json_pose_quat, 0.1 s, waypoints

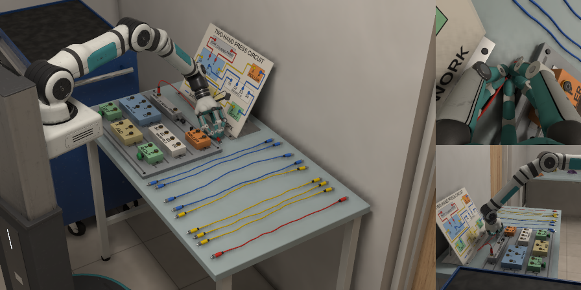R 684 -81 20, -14 -64 -76, -88 44 -20, 11, tips 0 -13 147, 14 -5 147, 8 11 147, -7 12 146, -12 -5 147. Base. Camera -770 -1561 1346, 58 59 -55, 71 -70 0
{"arm": {"position": [0.684, -0.081, 0.020], "rotation": [0.235, 0.464, -0.815, 0.257], "gripper": 0.011, "thumb": [0.000, -0.013, 0.147], "index": [0.014, -0.005, 0.147], "middle": [0.008, 0.011, 0.147], "ring": [-0.007, 0.012, 0.146], "little": [-0.012, -0.005, 0.147]}, "base": [0.000, 0.000, 0.000]}

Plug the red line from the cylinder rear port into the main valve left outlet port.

{"arm": {"position": [0.684, -0.078, 0.016], "rotation": [0.236, 0.464, -0.814, 0.258], "gripper": 0.000, "thumb": [0.000, 0.004, 0.137], "index": [-0.009, 0.003, 0.132], "middle": [-0.006, -0.008, 0.131], "ring": [0.005, -0.007, 0.132], "little": [0.009, 0.003, 0.132]}, "base": [0.000, 0.001, 0.000]}
